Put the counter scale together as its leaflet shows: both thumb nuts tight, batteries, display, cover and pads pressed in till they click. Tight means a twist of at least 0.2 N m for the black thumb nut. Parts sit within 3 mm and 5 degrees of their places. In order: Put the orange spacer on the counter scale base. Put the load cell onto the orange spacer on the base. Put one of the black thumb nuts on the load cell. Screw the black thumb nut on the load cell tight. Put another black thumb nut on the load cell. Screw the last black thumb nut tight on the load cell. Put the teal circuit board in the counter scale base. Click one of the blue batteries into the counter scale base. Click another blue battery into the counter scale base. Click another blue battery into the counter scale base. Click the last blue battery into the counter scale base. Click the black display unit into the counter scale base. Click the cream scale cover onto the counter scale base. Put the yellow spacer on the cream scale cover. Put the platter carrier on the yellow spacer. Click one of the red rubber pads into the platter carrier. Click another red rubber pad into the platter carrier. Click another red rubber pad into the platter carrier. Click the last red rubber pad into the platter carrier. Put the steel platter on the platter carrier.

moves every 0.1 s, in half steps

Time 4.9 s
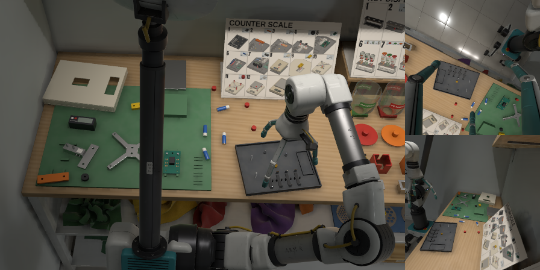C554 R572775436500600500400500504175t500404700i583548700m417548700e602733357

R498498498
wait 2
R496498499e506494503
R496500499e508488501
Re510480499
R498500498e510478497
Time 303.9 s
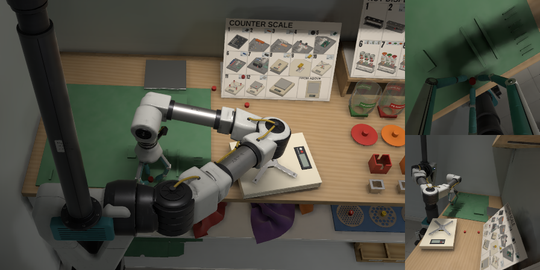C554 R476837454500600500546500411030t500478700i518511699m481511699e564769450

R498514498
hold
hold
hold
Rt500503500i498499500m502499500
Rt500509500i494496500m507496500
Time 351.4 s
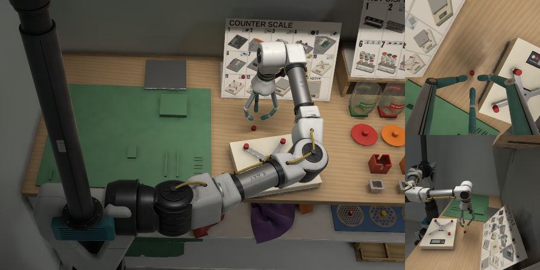C554 R566822512500600500510500401030t500479700i518510700m481511700e583759425

R496552501
R496532499502498500500
R499516496
hold
hold
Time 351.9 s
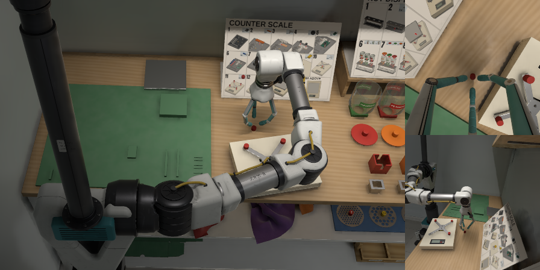C554 R566830512500600500513500401030t500479700i518510700m481511700e583761424

hold
R498512498
R498528498
R498540498
R498542498
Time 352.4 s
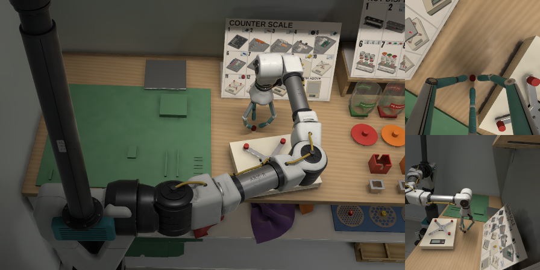C554 R566833512500600500513500401030t500479700i518510700m481511700e583762424

R498534498
R498524498
R498512498
R498504498
hold
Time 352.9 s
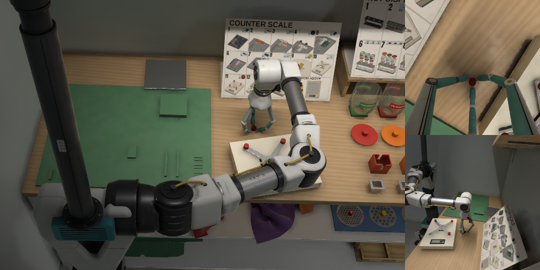C554 R566840512500600500513500401030t500479700i518510700m481511700e583764424

hold
hold
Rt500506500i495497500m505497500
Rt500511500i491495500m510494500
Rt500504499i494497498m506497498
Rt500510497i487492495m513492495
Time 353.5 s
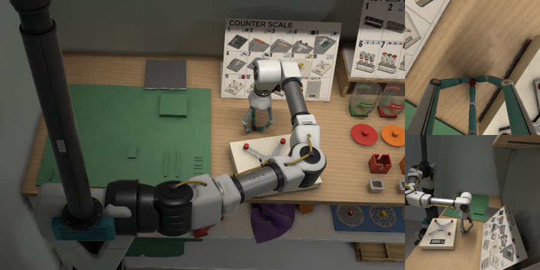C554 R566840512500600500513500401015t500486699i512507699m488507699e583764424

Rt500515494i481489492m519489492
Rt500516494i481489492m519489492
R498494498
R498488498
R498480498i482488492m518488492
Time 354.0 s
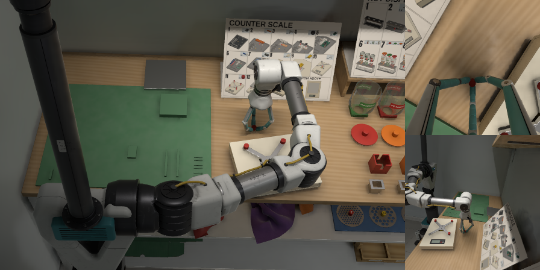C554 R566839512500600500513500401012t500488698i510506698m489507698e583764424

R498470498
R498466498
R496462498
R496470498
R498480498498500498500
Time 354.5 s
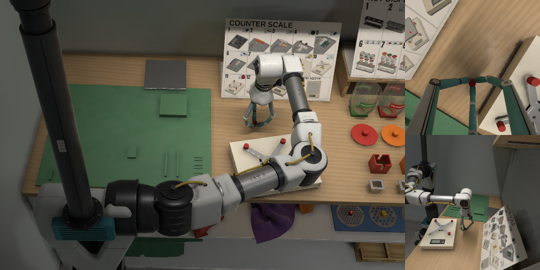C554 R566833512500600500513500401012t500488698i510506698m489507698e583762424

R498490498
hold
R498498498500500500500
R498498498
R498486498
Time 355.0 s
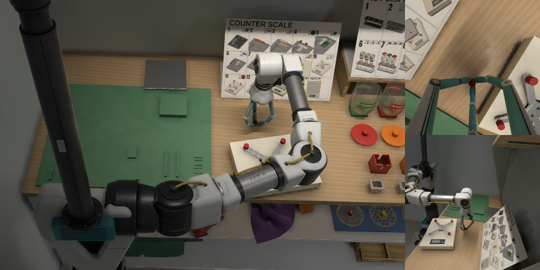C554 R566832512500600500513500401012t500488698i510506698m489507698e583762424

R498466498m517487492
R498444498
R501430494500496500500
R503430488500490500500
R509444477500478500500
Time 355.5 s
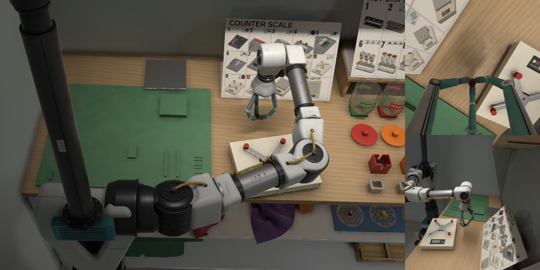C554 R566821511500600500517500401012t500487698i510506698m489506698e583759424

R515462464500466500500
R520480452498454500500i483487492
R526490441498444500500
R531496429500434500500
R538496420500424502500
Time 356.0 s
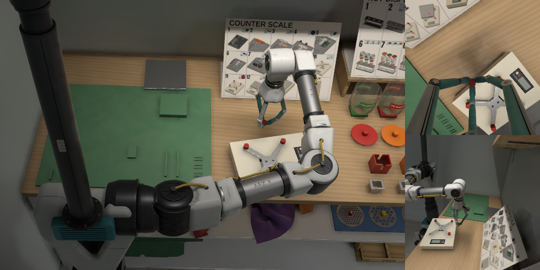C554 R572818500501600500553500415012t500487698i510506698m489506698e588757414

R542496411500414502500
R544496407500408502500
R547498403500404502500
R547496401500404500500
R547498401500404500500
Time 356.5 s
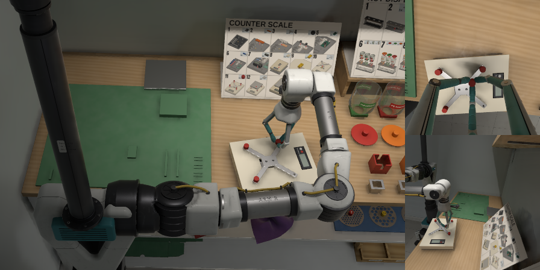C554 R583818480500600500595500470012t500487698i510506698m489506698e593751393

R544498407498408500500
R541496415498416502500e500478417
R534496424498424502500
R531496433500434502500
R525504443500444500500
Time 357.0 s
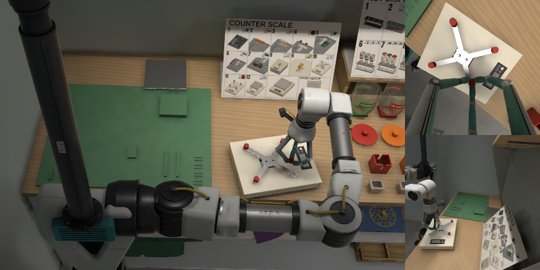C554 R591818463499600500596501528012t500487698i510506698m489506698e593746374

R520510454500456500500
R514520468500468500500
R507530479500480500500
R502530488
R499518494500496500500
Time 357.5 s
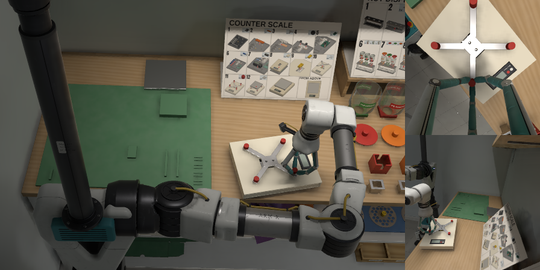C554 R594823457499600500589501546012t500487698i510506698m489506698e592744368

hold
R498498498i484487492m517486492
hold
hold
R500498500
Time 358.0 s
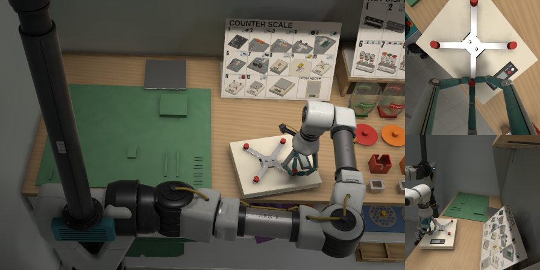C554 R594824457499600500589501546012t500487698i510505698m489506698e592744368

R502502502
R502502502
hold
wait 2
R500496500
R500498500
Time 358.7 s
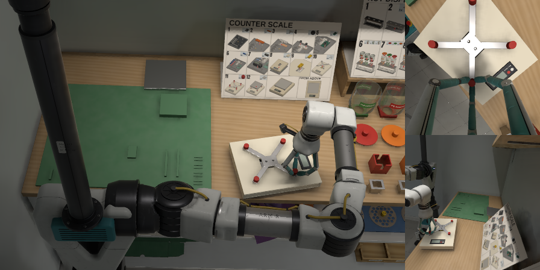C554 R595824458499600500589501546012t500487698i510505698m489506698e592744368

R500504500
R498510498
R498514498
R498514498
R498510498
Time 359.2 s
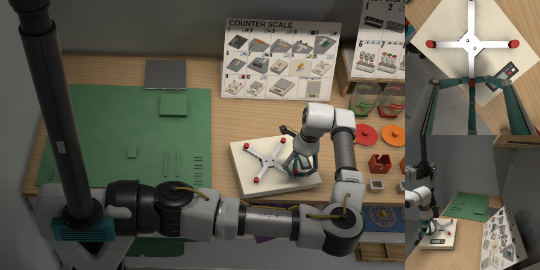C554 R595827458499600500589501546012t500487698i510505698m489506698e592744369

Ri485487493
hold
hold
hold
hold
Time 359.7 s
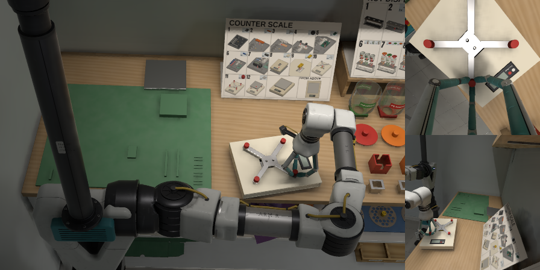C554 R595827458499600500589501546012t500487698i510505698m489505698e592744369

R496492498
R496480498
R498478498
R498482498
R498490498
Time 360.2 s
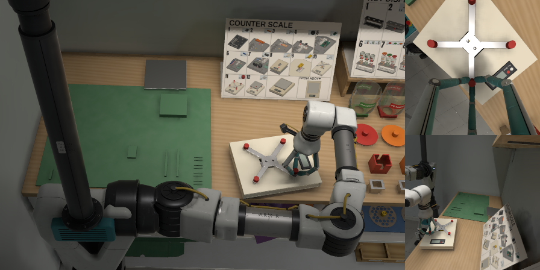C554 R595824458499600500589501546012t500487698i510505698m489505698e592744368

hold
hold
R497498496
R497500496
R497506496
R496512498
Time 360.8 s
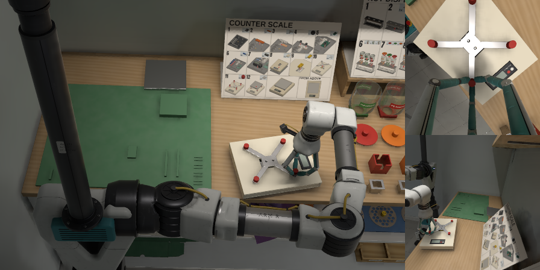C554 R595825457499600500589501546012t500487698i510505698m489505698e592744368

R496516498
R496514498
R498508498
hold
hold
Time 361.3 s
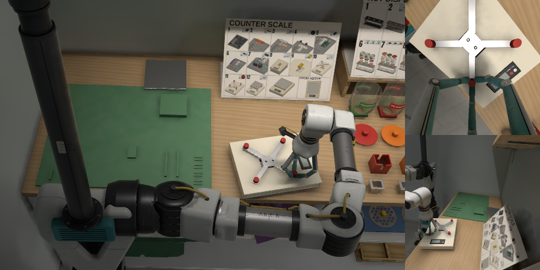C554 R595828457499600500589501546012t500487698i510505698m489505698e592744368

hold
R498502498
R498504498
R498504498
hold
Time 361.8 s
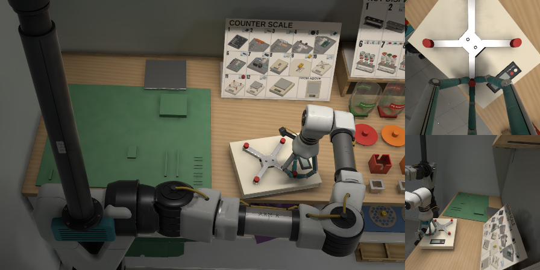C554 R595828457499600500589501546012t500487698i510505698m489505698e592744368

R496494499
R496488499
R496484499
R498482498
R498488498
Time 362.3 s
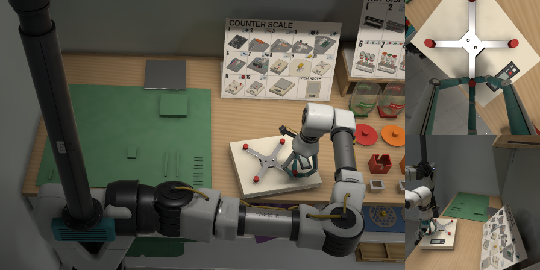C554 R595826457499600500589501546012t500487698i511505698m489505698e592743368

R498496498
hold
hold
hold
Rt500511496i488491495m512490494
Rt500504499i496497499m504497499
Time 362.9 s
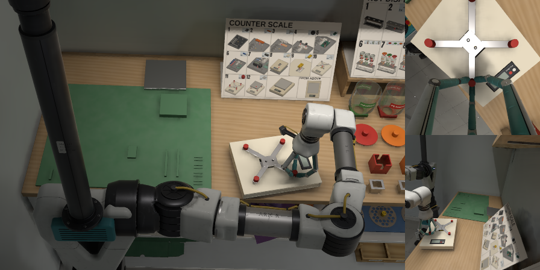C554 R595827457499600500589501546012t500486698i511505698m489505698e592743368

Rt500499500i501500500m499500500
Rt500499500i501501500m499501500
Rt500499500i502501500m499501500
Rt500498500i502501500m498501500
Rt500496500i503501500m497502500
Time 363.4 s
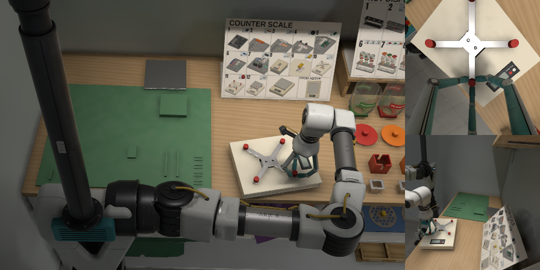C554 R595826457499600500589501546019t500483699i514507699m486507699e592743368

Rt500497500
Ri503503500m497502500
Rt500499500i503503500
R498494498t500498501m498502501
R498488498i502501501
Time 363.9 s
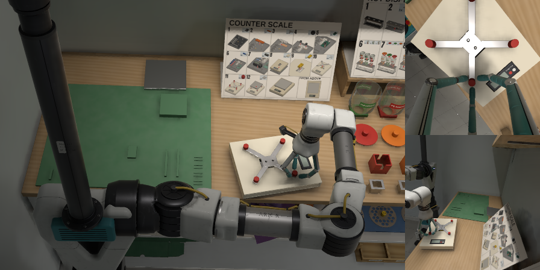C554 R595826457499600500589501546028t500479699i518510699m482510699e592743368

R498478498
R496464499
R496454498e500506500
R498452500
R498458498
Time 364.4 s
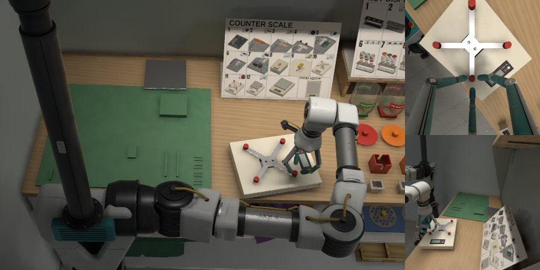C554 R595820457499600500589501546030t500479700i519510700m482511700e592744368

R498472498
hold
hold
hold
R494486499500504500500t500497500i502502500m498501500
R490476499500508500500t500492500i507504500m493504500
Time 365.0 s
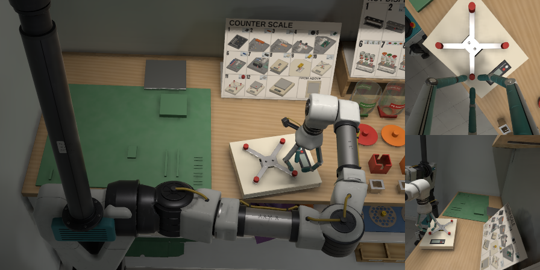C554 R595816457499600500589501546031t500478700i519511700m481511700e592744368

R482476498500518500500t500487500i511507500m488507500
R474484497500530500500t500485500i514508500m486508500
R466492496500542500500t500484500i514509500m485508500
R458494495500552500500t500484500i515509500m485508500
R452494494500558500500t500483500i515509500m485509500
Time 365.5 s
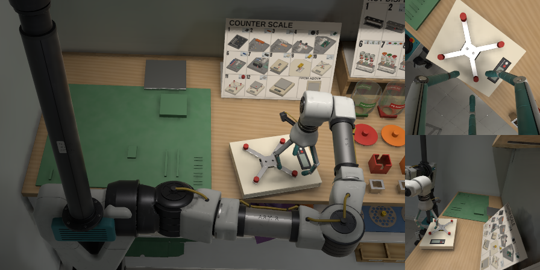C554 R589813457499600500597501523079t500454700i540523700m460523700e592743367

R450492494500560500500t500483500i515508500m485509500
R454494494500556500500t500484500i515508500m486509500e500504500
R460494495500548500500t500484500i514508500m486508500
R470496496500536500500t500484499i514508499m486508499
R476496497500526500500t500484499i514508499m485508499
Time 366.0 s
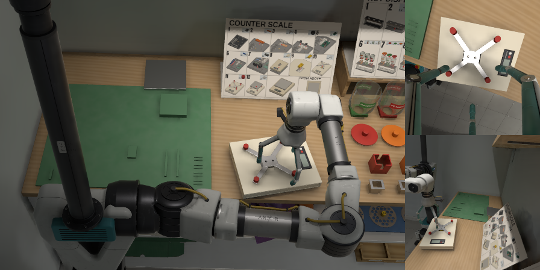C554 R581813456500600500599500487130t500428700i562535700m438536700e592743367

Rt500484500i515509500m485509500
R492496499500506500500t500484500i515509500m486509500
Rm491505500
hold
hold
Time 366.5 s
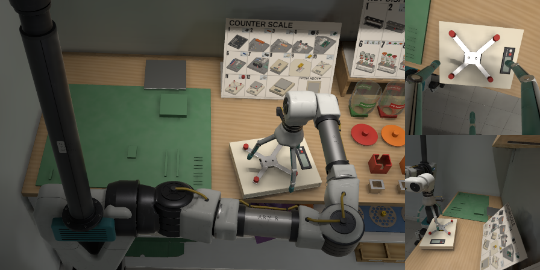C554 R579812456500600500598500478175t500404699i584548699m416548699e592743368

R481498510
R460498525
R434498546500496498500
R413498564
R391498579500494500500
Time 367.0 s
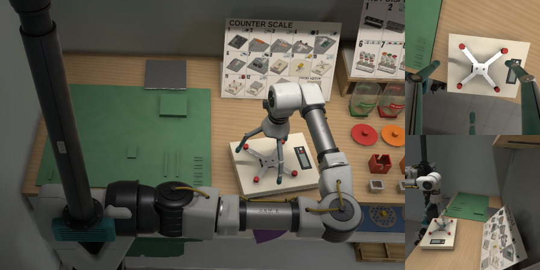C554 R568812465500600500598500480175t500404699i584548699m416548699e593746377

R376498591500494500500
R367500596500492500500
R364500600500492500500e474542658
R364498602502492500500
R368498604502494500500
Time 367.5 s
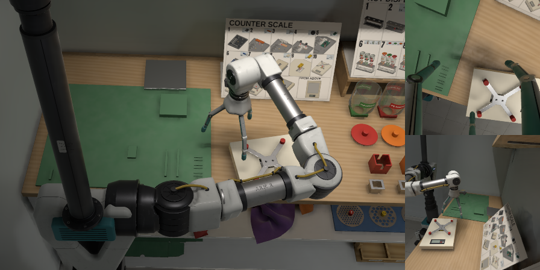C554 R539813486500600499599500485175t500404699i584548699m416548699e589755411

R370502604502492500500
R373504609502492500500
R377506613502492500500
R378506616502492500500
R382508616502492500500
